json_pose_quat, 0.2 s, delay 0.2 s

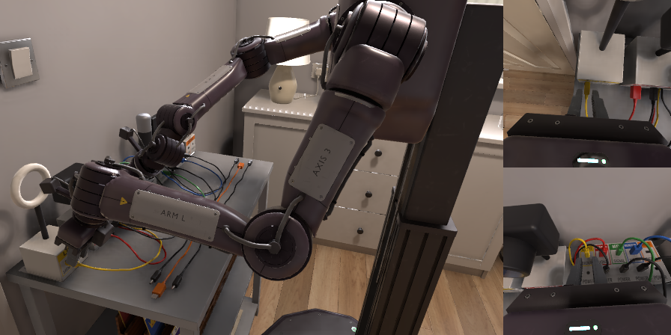R 641 84 94, 78 0 -63, 0 -100 0, 18. L 584 298 64, 42 0 -91, -1 -100 0, 18. Base. Camera 125 759 567, 19 -87 -45, -97 -24 5
{"right": {"position": [0.641, 0.084, 0.094], "rotation": [0.001, 0.903, 0.001, 0.430], "gripper": 0.018}, "left": {"position": [0.584, 0.298, 0.064], "rotation": [0.000, 0.976, -0.004, 0.217], "gripper": 0.018}, "base": [0.000, 0.000, 0.000]}

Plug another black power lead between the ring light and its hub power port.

{"right": {"position": [0.574, 0.050, 0.139], "rotation": [0.012, 0.913, 0.027, 0.408]}, "left": {"position": [0.552, 0.292, 0.084], "rotation": [-0.018, 0.973, 0.083, 0.217]}}
